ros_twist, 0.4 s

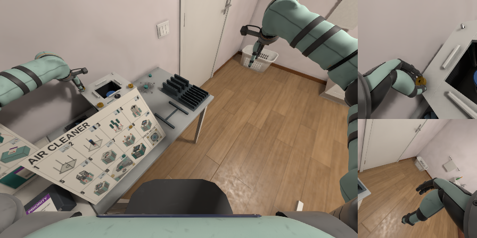R 620 -321 326, -3 0 -100, 84 -54 -3, 69, tips 12 -2 104, 18 80 105, 3 80 105. L 593 500 190, -1 0 -100, -79 -62 0, 16, tips 13 -25 104, 19 -55 106, 3 -52 104. Base. Head 0 52. Camera 102 2 621, 57 0 -82, 0 -100 0

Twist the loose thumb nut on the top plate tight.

right_twist: {linear: {x: 0.000, y: 0.001, z: 0.000}, angular: {x: 0.00, y: 0.00, z: 0.00}}
right_gripper: {position: 0.069}
right_thumb: {thumb_x: 0.000, thumb_y: 0.000, thumb_z: 0.000}
right_index: {index_x: 0.000, index_y: 0.000, index_z: 0.000}
right_middle: {middle_x: 0.000, middle_y: 0.000, middle_z: 0.000}
left_twist: {linear: {x: 0.000, y: 0.000, z: 0.001}, angular: {x: 0.01, y: 0.00, z: -1.84}}
left_gripper: {position: 0.002}
left_thumb: {thumb_x: 0.001, thumb_y: 0.004, thumb_z: 0.002}
left_index: {index_x: -0.001, index_y: -0.003, index_z: -0.001}
left_middle: {middle_x: 0.000, middle_y: 0.000, middle_z: 0.000}
cmd_vel: {linear: {x: 0.000, y: 0.000}, angular: {z: 0.000}}
head: {pan: 0.00, tilt: 0.00}
